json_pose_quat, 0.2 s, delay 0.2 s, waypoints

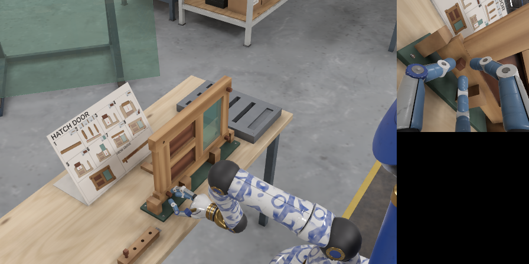R 651 -71 32, 100 -1 -9, 4 -87 50, 27, tips 0 -21 147, 18 10 146, -19 11 147. Base. Camera -73 875 1286, 43 -65 -63, -84 -55 0
{"arm": {"position": [0.651, -0.071, 0.032], "rotation": [0.178, 0.715, 0.189, 0.650], "gripper": 0.027, "thumb": [0.000, -0.021, 0.147], "index": [0.018, 0.010, 0.146], "middle": [-0.019, 0.011, 0.147]}, "base": [0.000, 0.000, 0.000]}

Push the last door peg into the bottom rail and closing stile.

{"arm": {"position": [0.622, -0.056, 0.040], "rotation": [0.163, 0.754, 0.197, 0.605], "gripper": 0.030, "thumb": [0.000, -0.022, 0.147], "index": [0.020, 0.011, 0.146]}}
